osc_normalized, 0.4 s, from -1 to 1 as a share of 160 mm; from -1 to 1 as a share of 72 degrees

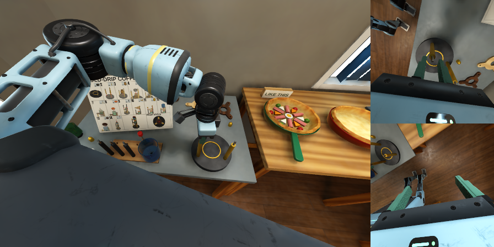R 335 -369 1268, 0 0 -100, 0 -100 0, 110. L 418 54 957, 0 0 -100, 94 35 0, 28. Base. Head 20 52. Camera 159 26 1357, 58 21 -78, 34 -94 0

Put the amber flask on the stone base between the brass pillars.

[0.000, 0.000, 0.000, 0.000, 0.000, 0.000, -1.00, -0.001, -0.001, 0.115, 0.000, 0.000, 0.000, 0.49, 0.000, 0.000, 0.000, 0.000, 0.000]
